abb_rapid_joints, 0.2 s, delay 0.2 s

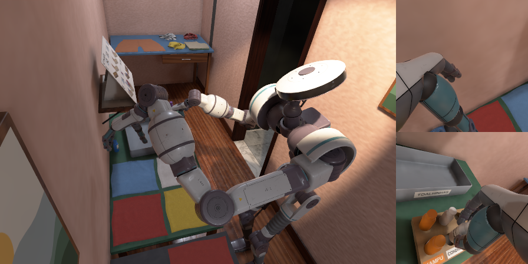R joints -1 40 40 123 29 -88 35, 442 -660 109, 0 0 -100, 71 -70 0, 23, tips 21 35 153, 30 78 154, 5 79 155. L joints 101 9 -53 89 41 -108 56, 784 -102 446, 0 0 -100, -100 0 0, 119, tips 22 14 152, 30 -130 154, 6 -130 154. Torso joints 496. Base. Camera 758 682 1110, -26 -74 -62, -96 28 7
T_ROB_R: MoveAbsJ [-1.4,40.2,39.8,122.8,29.2,-88.1,35.4], vmax, fine, tool0;
T_ROB_R: g_MoveTo 23.0;
T_ROB_R: Set_thumb [21.5,35.0,153.2];
T_ROB_R: Set_index [29.9,77.8,154.3];
T_ROB_R: Set_middle [5.3,79.0,154.5];
T_ROB_L: MoveAbsJ [100.8,9.3,-52.7,89.3,40.5,-108.0,55.7], vmax, fine, tool0;
T_ROB_L: g_MoveTo 119.0;
T_ROB_L: Set_thumb [21.6,13.5,151.9];
T_ROB_L: Set_index [29.9,-129.7,153.6];
T_ROB_L: Set_middle [5.8,-130.2,154.5];
Set_torso [496.1];
Set_base [0.0,0.0,0.0];

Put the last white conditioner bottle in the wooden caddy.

T_ROB_R: MoveAbsJ [-1.5,39.9,39.6,122.6,29.0,-87.6,35.3], vmax, fine, tool0;
T_ROB_R: g_MoveTo 8.5;
T_ROB_R: Set_thumb [22.4,48.5,150.0];
T_ROB_R: Set_index [29.5,70.0,152.1];
T_ROB_R: Set_middle [5.8,73.0,152.4];
